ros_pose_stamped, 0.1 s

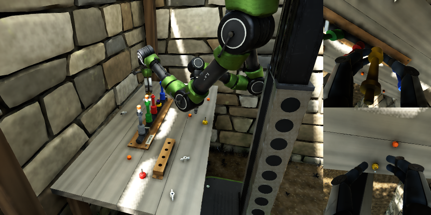R 259 -113 895, 0 -1 -100, 22 -98 1, 41, tips 0 -30 145, 12 29 146, -12 29 146. L 545 -150 968, -2 5 -100, 43 -90 -5, 23, tips 0 19 144, 12 -20 146, -12 -21 146. Base. Camera 133 889 1476, 27 -83 -50, -96 -28 -5
right_pose: {position: {x: 0.2594, y: -0.1130, z: 0.8955}, orientation: {x: 0.994, y: 0.111, z: -0.001, w: 0.006}}
right_gripper: {position: 0.0411}
right_thumb: {thumb_x: 0.0000, thumb_y: -0.0296, thumb_z: 0.1454}
right_index: {index_x: 0.0115, index_y: 0.0287, index_z: 0.1464}
right_middle: {middle_x: -0.0115, middle_y: 0.0285, middle_z: 0.1465}
left_pose: {position: {x: 0.5451, y: -0.1499, z: 0.9679}, orientation: {x: -0.976, y: -0.218, z: 0.005, w: 0.024}}
left_gripper: {position: 0.0226}
left_thumb: {thumb_x: 0.0000, thumb_y: 0.0191, thumb_z: 0.1435}
left_index: {index_x: 0.0115, index_y: -0.0204, index_z: 0.1462}
left_middle: {middle_x: -0.0115, middle_y: -0.0209, middle_z: 0.1463}
base: {forward: 0.0000, left: 0.0000, turn_left: 0.000}

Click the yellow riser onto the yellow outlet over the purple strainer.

right_pose: {position: {x: 0.2156, y: -0.1098, z: 0.8781}, orientation: {x: 0.981, y: 0.193, z: -0.002, w: 0.002}}
right_gripper: {position: 0.0414}
right_thumb: {thumb_x: 0.0000, thumb_y: -0.0295, thumb_z: 0.1452}
right_index: {index_x: 0.0115, index_y: 0.0283, index_z: 0.1465}
right_middle: {middle_x: -0.0115, middle_y: 0.0290, middle_z: 0.1464}
left_pose: {position: {x: 0.5077, y: -0.1787, z: 0.9454}, orientation: {x: -0.976, y: -0.218, z: 0.006, w: 0.026}}
left_gripper: {position: 0.0078}
left_thumb: {thumb_x: 0.0000, thumb_y: -0.0110, thumb_z: 0.1275}
left_index: {index_x: 0.0115, index_y: 0.0085, index_z: 0.1332}
left_middle: {middle_x: -0.0115, middle_y: 0.0081, middle_z: 0.1333}
base: {forward: -0.0001, left: 0.0001, turn_left: 0.000}
